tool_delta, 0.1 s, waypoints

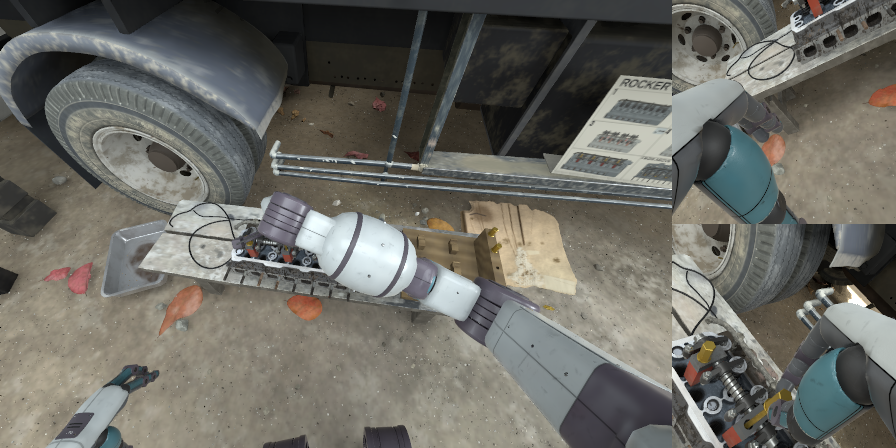R -153 602 394, -1 100 5, -33 -5 94, 0, tips 23 43 152, 24 73 154, 9 56 78. L -431 696 -18, 0 100 0, 10 0 -100, 119, tips 21 13 152, 30 -130 154, 6 -130 154. Base. Head -6 55. Camera 1190, 0 82 57, 100 0 0

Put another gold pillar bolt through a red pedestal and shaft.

R500499513500500501499t506534485i506468485m500500500 B500500500
